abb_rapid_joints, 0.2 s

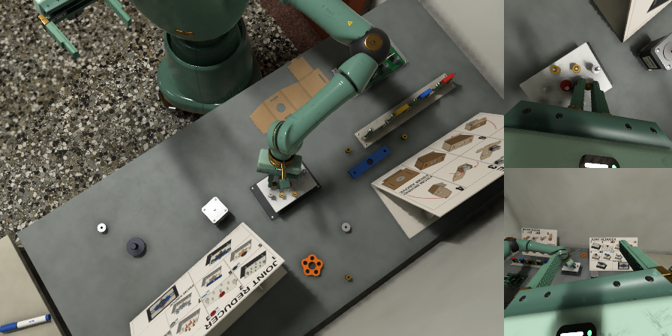R joints 111 44 -49 135 -131 70 20, 440 -32 520, 60 78 -14, 79 -57 22, 110. L joints 98 65 -98 105 -132 71 26, 577 351 76, 37 -1 -93, -1 -100 1, 13. Torso joints 203. Base. Camera 806 327 1241, -22 -4 -98, -18 98 0
T_ROB_R: MoveAbsJ [111.4,44.3,-48.6,135.2,-131.3,70.1,20.5], vmax, fine, tool0;
T_ROB_R: g_MoveTo 110.0;
T_ROB_L: MoveAbsJ [97.9,65.2,-97.6,104.6,-131.6,71.4,25.8], vmax, fine, tool0;
T_ROB_L: g_MoveTo 13.0;
Set_torso [203.1];
Set_base [0.0,0.0,0.0];

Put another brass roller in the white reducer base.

T_ROB_L: MoveAbsJ [97.6,65.1,-98.1,104.5,-131.8,70.7,26.3], vmax, fine, tool0;
T_ROB_L: g_MoveTo 0.0;
Set_base [-0.3,0.1,0.0];
